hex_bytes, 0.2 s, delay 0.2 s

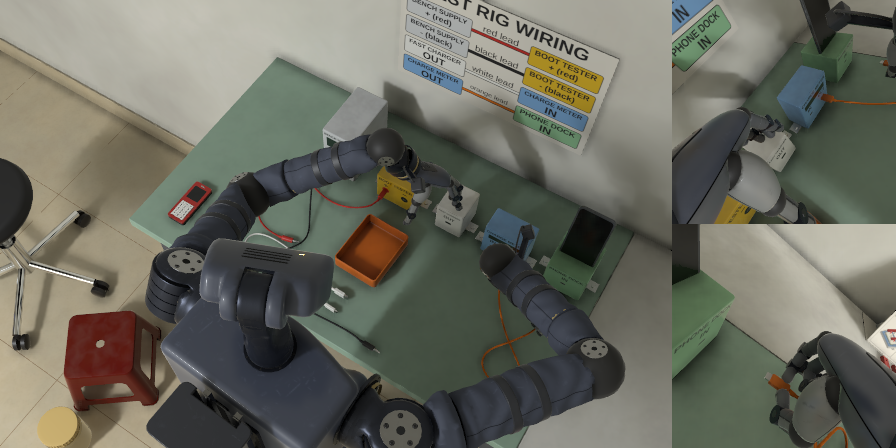R 380 1521 663, 8 100 0, 86 -7 -50, 1, tips 18 35 106, 18 58 108, 6 45 63, -10 42 56, -22 42 51. L 158 1411 864, 0 96 -28, -92 -11 -38, 96, tips 15 12 123, 21 -106 124, 4 -106 125, -13 -107 122, -28 -104 102. Base. Camera 1569, -3 86 51, 100 3 0

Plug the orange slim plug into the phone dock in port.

93A8178567C98097BFFFF800800800800800800800800800800800800800800800800800800800800800000800800800800800800800800800800800800800800800800800800
